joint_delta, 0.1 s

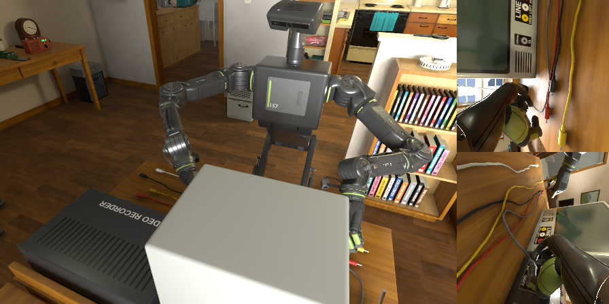R joints 87 36 -94 74 106 -35 -73, 664 -129 855, 61 -2 -79, 3 100 0, 2, tips 17 34 106, 20 57 108, 6 45 63, -10 43 56, -22 42 51. L joints 56 48 -56 100 28 -68 1, 608 298 840, 35 54 -76, -84 54 -1, 10, tips 17 -29 107, 18 -65 108, 6 -43 75, -10 -40 66, -22 -39 60. Torso joints 305. Base. Camera 1121 150 1453, -77 -30 -57, -36 93 0

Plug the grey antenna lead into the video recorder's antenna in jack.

R480488516473516495460498t501507496i500493496m500500500r500500500l500500500 Lt500500500i500500500m500500499r500500500l501500500 B500500500
